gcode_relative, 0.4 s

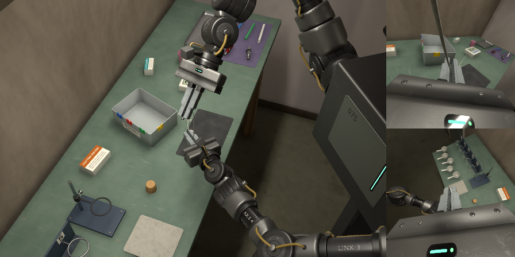R 491 -210 453, 55 49 -68, 67 -75 0, 5. L 437 -385 142, 19 -97 -18, -98 -20 1, 7. Camera 649 418 1169, -18 -62 -77, -96 28 0

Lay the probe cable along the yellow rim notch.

T1 G91 G1 X0.0 Y0.0 Z0.0 A0.0 B0.0 C0.0 S4.3
T2 G91 G1 X-2.2 Y8.6 Z-2.3 A0.0 B0.0 C0.0 S8.4
